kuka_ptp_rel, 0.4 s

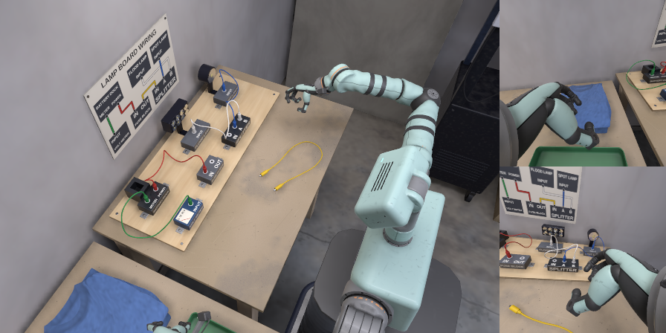R joints -9 91 30 113 105 -62 77, 468 -396 1086, 23 51 -83, 91 -41 0, 24, tips 13 14 90, 14 64 91, 5 37 62. L joints 2 84 26 115 103 -74 82, 467 403 1082, 23 -52 -82, -91 -41 0, 24, tips 14 -14 90, 13 -64 91, 5 -37 62. Torso joints 230. Base. Camera 179 553 2120, 25 -52 -82, -90 -43 0

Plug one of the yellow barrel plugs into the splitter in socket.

R: PTP_REL {A1 -0.41, A2 0.17, A3 0.97, A4 1.17, A5 -0.53, A6 -0.54, A7 1.51}
R: GRIP(23.5)
L: PTP_REL {A1 -1.03, A2 -1.04, A3 1.44, A4 -0.33, A5 0.45, A6 -0.48, A7 -1.09}
L: GRIP(23.7)
SET_base({forward 0.5, left -1.0, turn_left 0.00})
